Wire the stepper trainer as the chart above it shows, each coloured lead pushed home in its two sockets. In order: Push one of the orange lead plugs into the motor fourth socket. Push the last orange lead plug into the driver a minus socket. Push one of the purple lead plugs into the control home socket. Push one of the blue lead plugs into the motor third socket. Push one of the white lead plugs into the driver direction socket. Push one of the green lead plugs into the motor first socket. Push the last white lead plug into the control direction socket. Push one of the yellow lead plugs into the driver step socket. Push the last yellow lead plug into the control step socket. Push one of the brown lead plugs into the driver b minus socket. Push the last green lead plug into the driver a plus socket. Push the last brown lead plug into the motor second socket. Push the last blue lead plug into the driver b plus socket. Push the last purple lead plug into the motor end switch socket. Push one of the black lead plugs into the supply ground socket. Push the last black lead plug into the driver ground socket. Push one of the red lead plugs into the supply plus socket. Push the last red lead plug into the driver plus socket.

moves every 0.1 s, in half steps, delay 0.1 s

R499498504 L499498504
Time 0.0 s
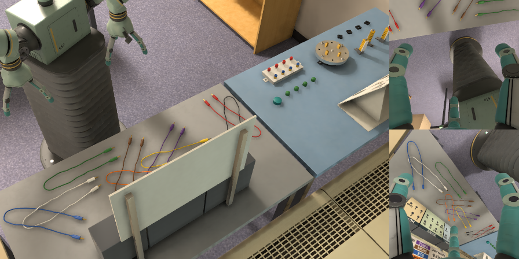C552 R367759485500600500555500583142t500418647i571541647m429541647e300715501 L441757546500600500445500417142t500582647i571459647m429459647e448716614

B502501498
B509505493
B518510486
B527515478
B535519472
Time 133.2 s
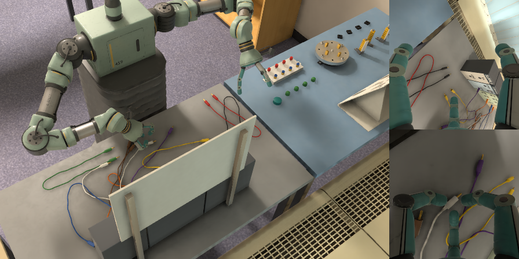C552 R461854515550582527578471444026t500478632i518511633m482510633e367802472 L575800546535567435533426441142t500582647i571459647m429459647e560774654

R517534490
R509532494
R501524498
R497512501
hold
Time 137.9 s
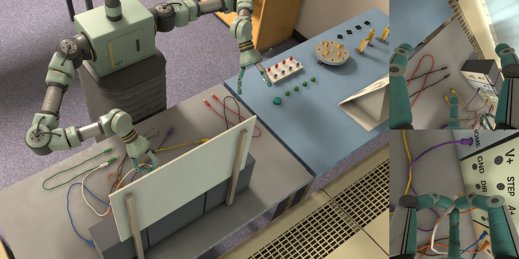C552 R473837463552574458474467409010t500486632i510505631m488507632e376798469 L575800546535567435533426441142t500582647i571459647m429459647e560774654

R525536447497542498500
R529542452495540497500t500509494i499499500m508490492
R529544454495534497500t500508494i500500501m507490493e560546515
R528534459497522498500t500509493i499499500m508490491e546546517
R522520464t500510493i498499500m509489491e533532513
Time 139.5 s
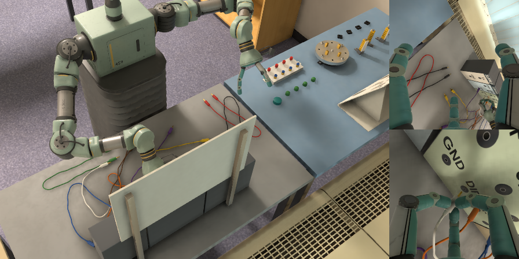C552 R483847446537572441446465423010t500486632i509505632m488507632e391807472 L576800546535567435533426441142t500582647i571459647m429459647e560774654

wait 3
R498496499
R497496498
R499496497
R499496497
R501496496
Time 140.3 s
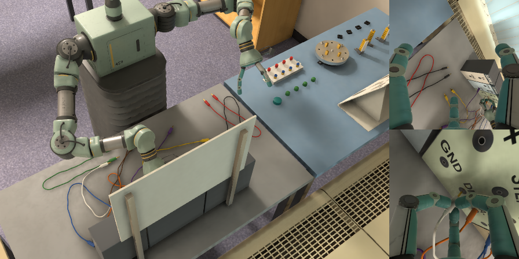C552 R483847445537572441446465423010t500486632i509505632m488507632e392807472 L576800546535567435533426441142t500582647i571459647m429459647e560774654

R501496496
R501498496498500499500
R501498496
hold
R498498499498500499500
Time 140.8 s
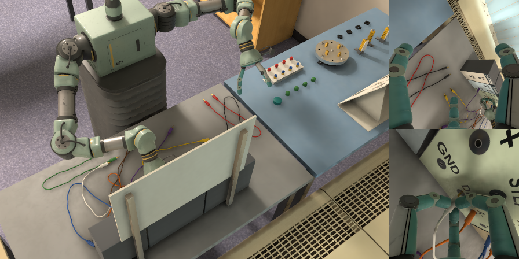C552 R484847444537571441446465423010t500486632i510505632m488507632e392807472 L576800546535567435533426441142t500582647i571459647m429459647e560774654

hold
hold
hold
R498498499493500495500t500509494i498498499m509490492
R499500497487500491500t500510493i498498498m509489491e494530513
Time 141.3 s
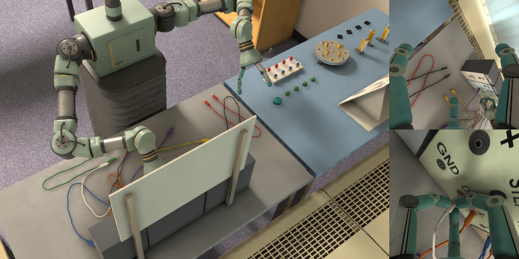C552 R484847444538571440446465424010t500486632i510505632m488507632e392807472 L576800546535567435533426441142t500582647i571459647m429459647e560774654

R501500496480500486500e488548521
R501498496477498484500e486558527
R502496494474498482500i498499499m510489490e484560530
R502496494474498482500i499500500e486558531
R503496492478500482500i500500501
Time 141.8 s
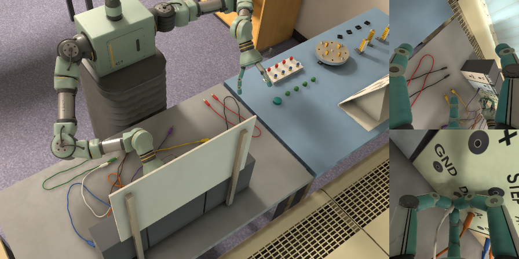C552 R485847442545556431442459429008t500486632i508503630m488507632e389817476 L575800546535567435533426441142t500582647i571459647m429459647e560774654

R504496491482500488500t499511492i499499500m511488489e494538523
R505494489488500492500i491496491m513488488e500528517
R506494487493500495500i491496492m513487488e505520513
R507494486e509512508
R506496487i495497497e510510507
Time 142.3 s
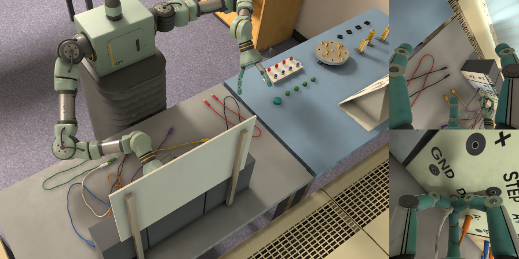C552 R486847441549546426440457433007t500485632i506503628m487506632e387825481 L576800546535567435533426441142t500582647i571459647m429459647e560774654

R506494487t499512492e509506504
hold
hold
Rt499513491i497498499
hold
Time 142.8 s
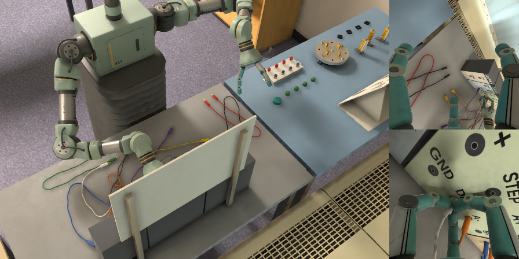C552 R486847441549546426440457433007t500485632i505502627m487505632e388827482 L575800546535567435533426441142t500582647i571459647m429459647e560774653

hold
R501496496t500507496i499499500m508494495
R497496501t500499500i499500500m501500500e499512509
R495496504t500498500i501501500m499501500e498518513
R494498505t500497500i503502500m497501500e500518514
R493496507t500497500i504502500m497501500e499512509
R488492514t500501500i501500500m500499500
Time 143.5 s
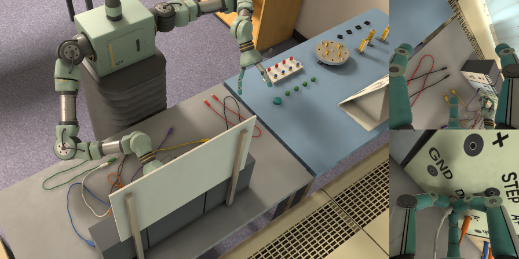C552 R486846441549546426440457433011t500482632i507503627m485507632e387830485 L576800546535568435533426441142t500582647i571459647m429459647e560774654

R478478528t500497500i507504502m496503500
R465468547500496500500i509505504e479514512
R460458555505484503500i509506504e459506506
R456450553508470506500i506504503m499502500
R452454552509460508500i503502502
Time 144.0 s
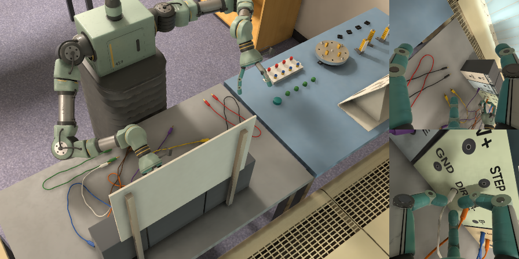C552 R481842448551546428442457431023t500479632i515508630m482509632e383832486 L576800546535567435533426441142t500582647i571459647m429459647e560774654

R448460551509456508500t500500501
R440474551509456511500i501501501
R436484551509456511500
R433494551509456511500
R433500548509456511500
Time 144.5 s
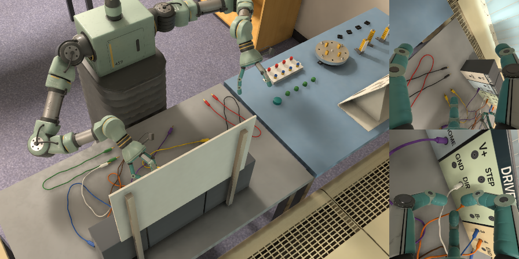C552 R470835460567555450470459414026t500479633i518511632m482510632e363820481 L575800546535567435533426441142t500582647i571459647m429459647e560774654

R431502547508456513500
R432504545506456512500
R432504545505456513500
R432506545505454513500
R434506547503454514500
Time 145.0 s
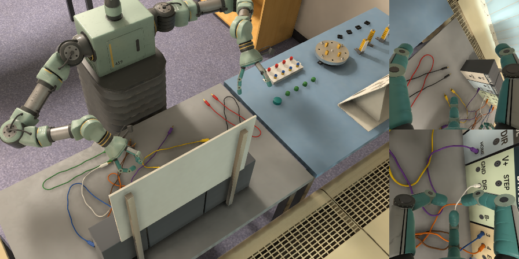C552 R456836471573564477504462408026t500479633i518511632m482510632e342805483 L575800546535567435533426441142t500582647i571459647m429459647e560774654

R434504547503456514500
R435504548501456513500
R434506547501456513500
R435508548500454514500
R437508546498454513500
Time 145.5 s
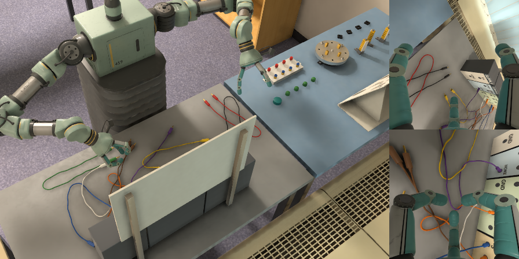C552 R439838483569572505542466416026t500479633i518511632m482510632e328791488 L575800546535567435533426441142t500582647i571459647m429459647e560774654

R437512546497454515500
R439520546495456514500
R449536538495456514500
R462552530496458512500
R479558517496468509500
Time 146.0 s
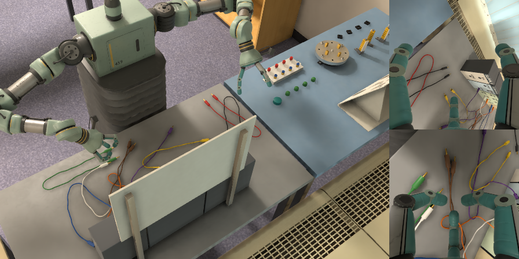C552 R427842492557579522569469434026t500479633i518511632m482510632e324787491 L575800546535567435533426441142t500582647i571459647m429459647e560774654

R490556508498480506500
R496536502
R499516502499496502500
hold
hold
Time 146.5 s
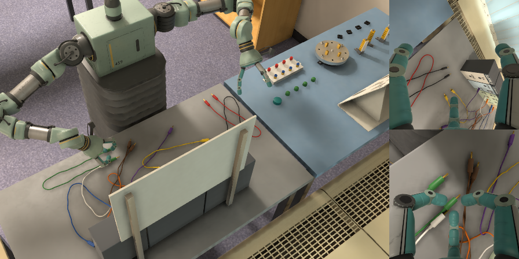C552 R424853494549582530579472446026t500479633i518511632m482510632e327792489 L575800546535567435533426441142t500582647i571459647m429459647e560774653

hold
hold
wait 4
R509506494
R518516488500502500500
R520528485
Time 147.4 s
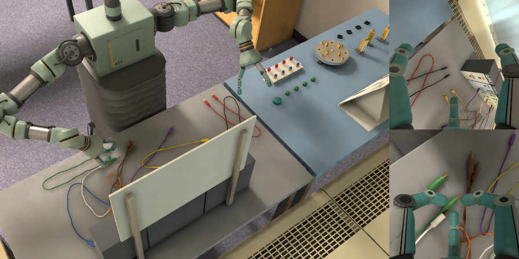C552 R425854494549582529580472447026t500479633i518511632m482510632e328793488 L575800546535567435533426441142t500582647i571459647m429459647e560774654

R515534489
R507532493
R503524499
R499512502
R499504502
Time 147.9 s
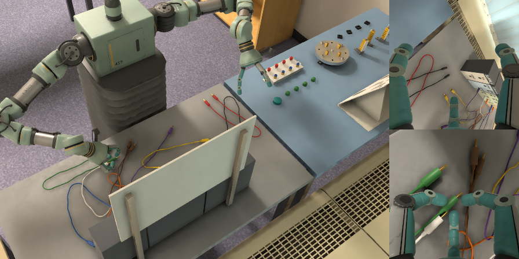C552 R428860492549582529579472446026t500479633i518511632m482510632e331798488 L575800546535567435533426441142t500582647i571459647m429459647e560774654

hold
Rt500505500i496498500m504498500
hold
Rt500505500i496498500
Rt500504500i496497500m504498500
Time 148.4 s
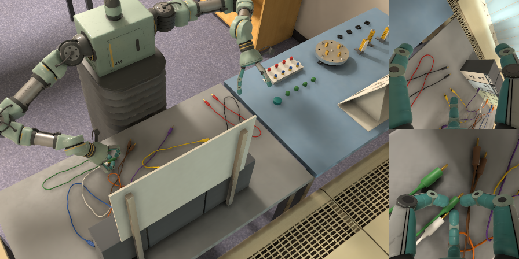C552 R428860492549582529579472446020t500483633i516509632m484509632e331798488 L575800546535567435533426441142t500582647i571459647m429459647e560774654

Rt500504500i496497500m503497500
Rt500498500i496497500m503497500
Rt500499500i499500500m500499500
Rt500503498i497499498m503498497
Rm504498497
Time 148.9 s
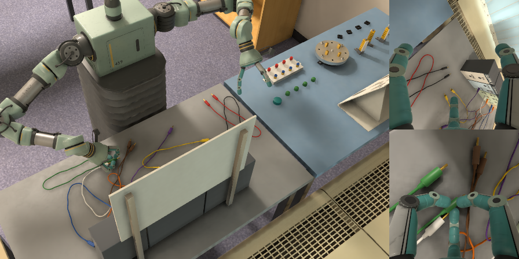C552 R428861492549582529579472446013t500485633i512506633m487508633e331798488 L575800546535567435533426441142t500582647i571459647m429459647e560774654

Rt500504498i497498498m504497497
R499496502i497498498m505496497
R499490502t500504497m506495496
R499482502
R499474502
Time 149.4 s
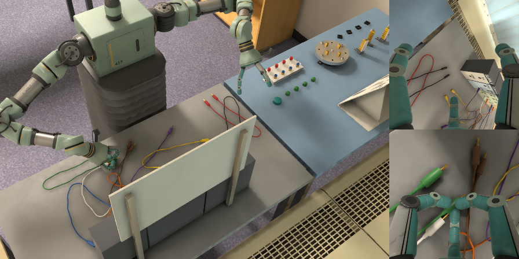C552 R428860492549582529579472446010t500487632i509505630m488508632e331798488 L575800546535567435533426441142t500582647i571459647m429459647e560774654

R499474502
hold
Rt500505497i500500501m505494495
hold
hold
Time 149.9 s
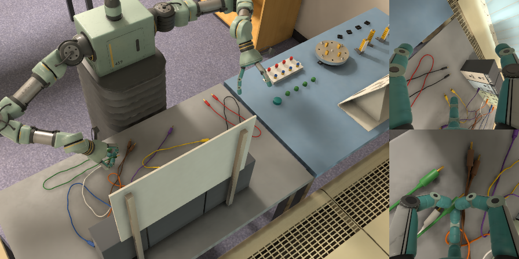C552 R428857492549582529579472446009t500487632i509505630m488508632e331796487 L575800546535567435533426441142t500582647i571459647m429459647e560774654

R503488514
R505480528m505493495
R510476546
R513482555
R516488562
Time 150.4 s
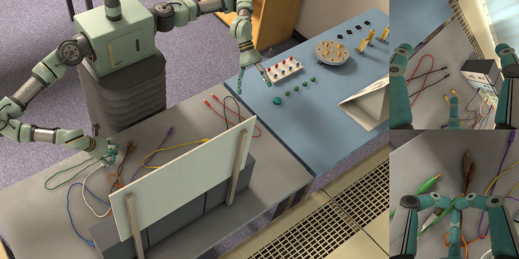C552 R429854495549582529579472446009t500487632i509505630m488508632e331795487 L575800546535567435533426441142t500582647i571459647m429459647e560774654

R516498562
R512514552501500498500i501501501m505492494
R509528540
R503534524
R501532513t500504497m504494496
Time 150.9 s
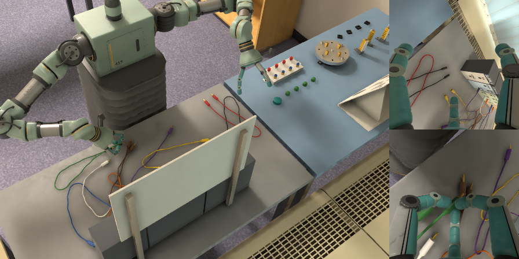C552 R432856508550582529579472446010t500487632i510505631m488509632e333801487 L575800546535567435533426441142t500582647i571459647m429459647e560774654

R499520504t500501499m501498499
Rt500499500i500500499m499500500
Rt500498500i502501500m498501500
Rt500496500i503502500m497502500
Rt500495500i504502500m496502500
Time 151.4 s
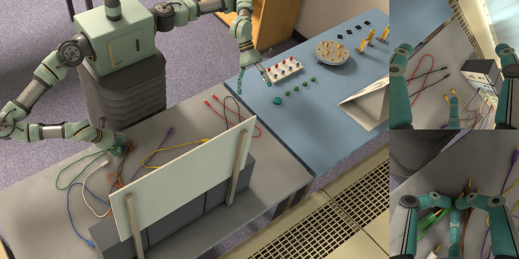C552 R432860509550582530579472446012t500485632i510506631m487509632e333802487 L575800546535567435533426441142t500582647i571459647m429459647e560774654

Rt500494500i506503501m495502500
Ri506503501
Rm498500500
Ri502502501m499500500
Ri501501501
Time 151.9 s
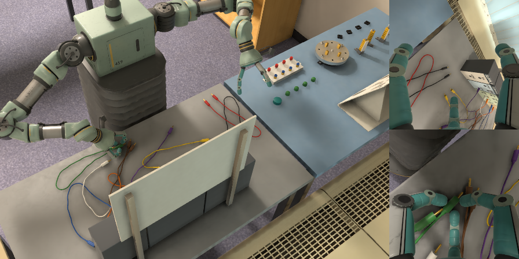C552 R432860509550582529579471446027t500478632i518511633m482511632e333802487 L575800546535567435533426441142t500582647i571459647m429459647e560774654

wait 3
R499496502
R496482502
R494466505
R484460513
R478462521
R480476518
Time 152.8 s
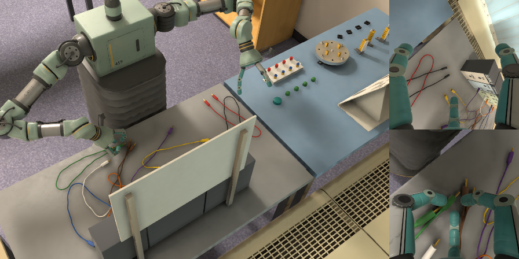C552 R431856510550582529579471446027t500478632i518511633m482511632e332800487 L575800546535567435533426441142t500582647i571459647m429459647e560774654

hold
R497496505500500500500
hold
hold
R507506493500496500500
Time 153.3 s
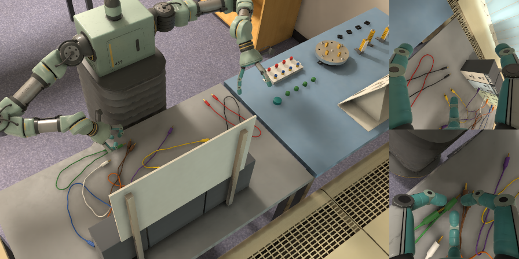C552 R429853512550582529579471446027t500478632i518511633m482511632e330797488 L575800546535567435533426441142t500582647i571459647m429459647e560774653

R515516486500494500500
R519530484500492500500
R514536487500492500500
R507534493
R501524498498496499500
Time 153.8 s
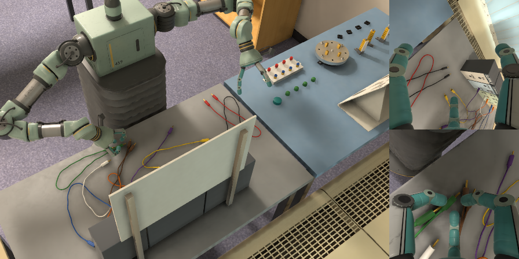C552 R432858509548582532582472450027t500478632i518511633m482511632e334802487 L575800546535567435533426441142t500582647i571459647m429459647e560774653

R500512500
R499504502
Rt500500501
hold
hold
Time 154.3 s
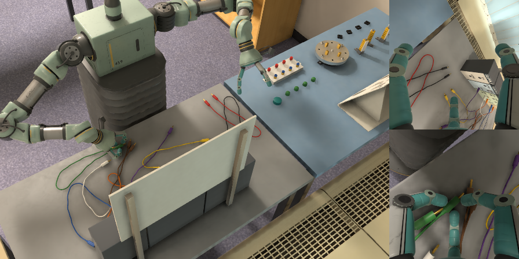C552 R432860509548582532582471451026t500479632i518511633m482511632e335803487 L575800546535567435533426441142t500582647i571459647m429459647e560774654

Rt500504501i496498500m503497500
Rm504497500
Rt500505500i496497500
Rt500504500i496497500m504497500
Rt500504500i496497500m504497500
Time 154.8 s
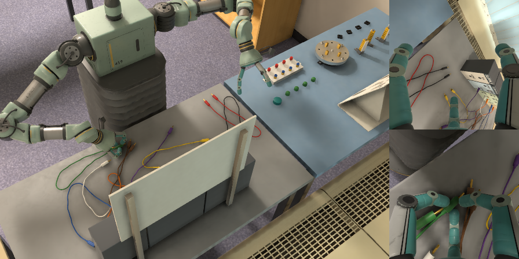C552 R432860509547582532582472451018t500483632i515509633m485509632e335803487 L575800546535567435533426441142t500582647i571459647m429459647e560774653

Rt500504500i495498500m504497500
Rt500500499i498499499m501499499
Rt500502497i496498496m504497496
Rt500502498i496498497
Ri497498498
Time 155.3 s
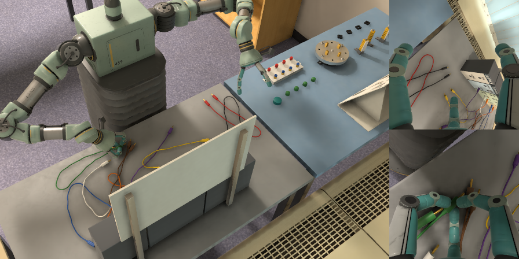C552 R432861509548582532582471451012t500486632i511506632m488508632e335803487 L575800546535567435533426441142t500582647i571459647m429459647e560774653

Rt500503498
R499494502m505496497
R499488502t500504497m505495495
R499478502
R499474502t500503498i500500501m504495496
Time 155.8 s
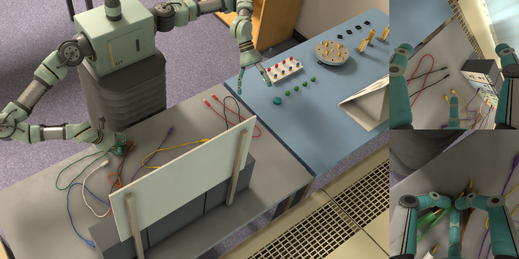C552 R432860509548582532582471451010t500486632i509505630m488508632e334802487 L575800546535567435533426441142t500582647i571459647m429459647e560774654

R499478502
hold
hold
R497498501
hold
R497494501t500505497i499500500m504494496
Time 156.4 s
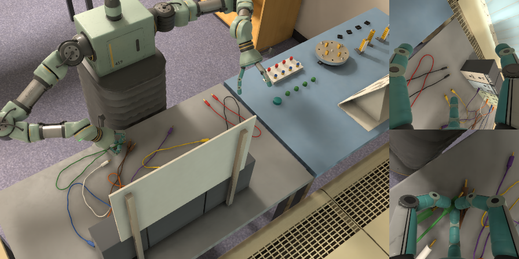C552 R432857509548582532582471451010t500485632i509505631m488508632e334801486 L575800546535567435533426441142t500582647i571459647m429459647e560774654

R497476501500504500500t500506496i498499499m505493494
R499452497500510500500
R502436480501524498500m506492494
R503432461502534497500
R505436440502542497500
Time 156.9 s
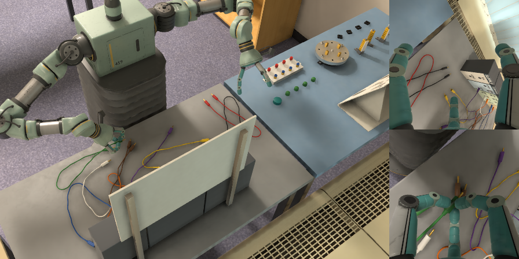C552 R433847505552581526575471441010t500485632i509505631m488508632e332796486 L575800546535567435533426441142t500582647i571459647m429459647e560774654

R506442431501546496500
R506450424501546496500i500499500
R506458421502546494500
R504464417502546494500
R503470415499546494500t500507495i500500501m506491494
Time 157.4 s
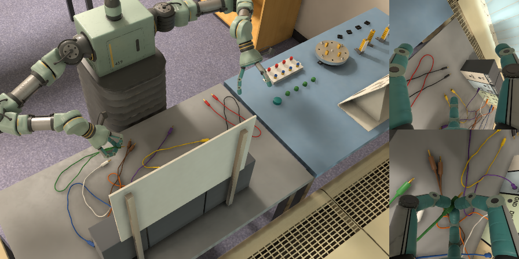C552 R435837490560579509552470420009t500485632i509504630m488508632e329790487 L575800546535567435533426441142t500582647i571459647m429459647e560774654

R501474413499546494500
R500478412499546494500
R498482411499546494500
R498484411498546496500
R498484411498546496500
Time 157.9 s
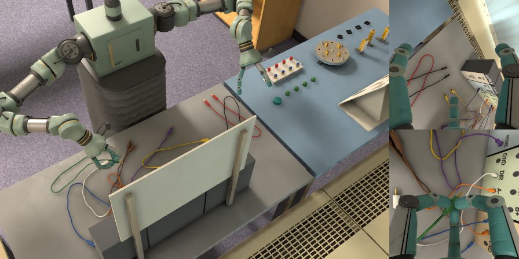C552 R435833469562577487520468407009t500486632i509505631m488508632e328788487 L575800546535567435533426441142t500582647i571459647m429459647e560774654

R500484412498546496500
R500486412496548495500
R500486412496548495500
R501486413496546495500t500508494i501500501m506491493e535510478
R503486412495546497500t500507494
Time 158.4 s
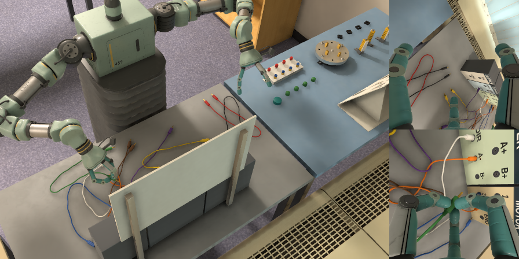C552 R435830446555574462481467407009t500486632i509505631m488508632e334791483 L575800546535567435533426441142t500582647i571459647m429459647e560774654

R510492412497546498500
R519498413497546498500t500508494i500500501m507490493
R530506418497542498500t500509494i498499500m508489492
R538512427495538497500t500509493i497498499m509489491
R539512440496526499500
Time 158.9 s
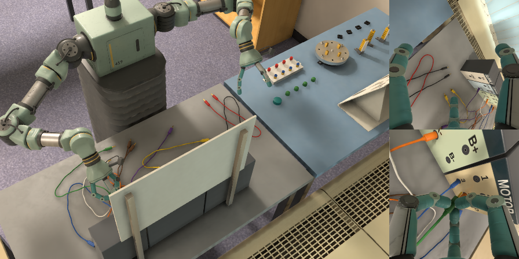C552 R440830426541572445451466420010t500486632i509505631m488508632e348796477 L575800546535567435533426441142t500582647i571459647m429459647e560774654

R532508454
R519500472i498499499m509488490
Rt500506495i500500501m506491493
hold
Rt500507495
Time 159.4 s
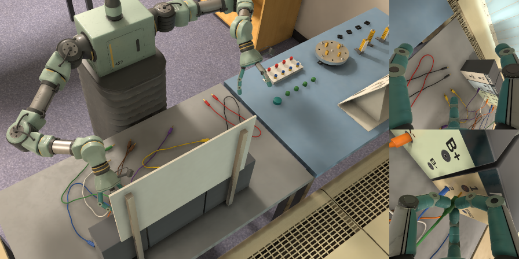C552 R444831420537572441447465423010t500485631i509504632m488507632e355799474 L575800546535567435533426441142t500582647i571459647m429459647e559774654

hold
hold
R503496499
R506494499
R505492496
R505494496
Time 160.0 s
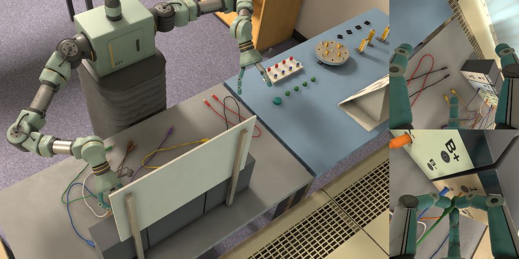C552 R445831419537572441447465423010t500485631i509505632m488507632e356799474 L575800546535567435533426441142t500582647i571459647m429459647e560774654

R503496495
R503496495
R502498494498500499500
R503498495498500496500
R502498497
